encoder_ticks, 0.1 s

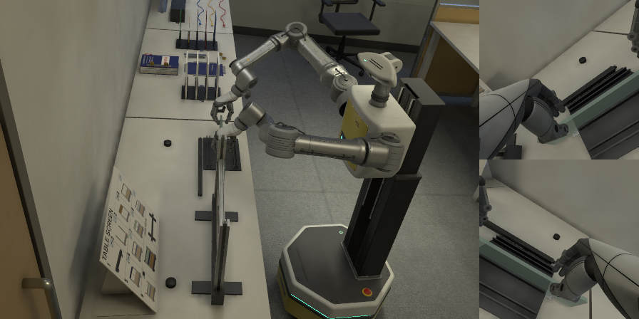R joints 83 91 -94 107 -104 40 -128, 586 -374 112, -2 12 -99, 100 -9 -3, 22, tips 15 32 134, 26 69 136, 7 70 136, -11 44 71. L joints 98 20 -95 102 58 -74 107, 606 -150 111, -4 0 -100, -100 9 4, 22, tips 15 -31 134, 25 -70 136, 7 -70 135, -11 -43 72. Torso joints 607. Base. Camera 894 1442 1317, -17 -77 -61, -98 15 9
2989,3079,975,3269,859,2507,594,22,15,32,134,26,69,136,7,70,136,-11,44,71,3162,2278,968,3212,2702,1211,3266,22,15,-31,134,25,-70,136,7,-70,135,-11,-43,72,607,0,0,2048

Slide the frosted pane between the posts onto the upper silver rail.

2986,3074,974,3266,858,2506,596,22,16,32,134,26,69,136,7,70,136,-11,44,71,3157,2278,966,3212,2696,1214,3269,22,16,-31,134,25,-70,136,7,-69,135,-11,-43,72,606,0,0,2048
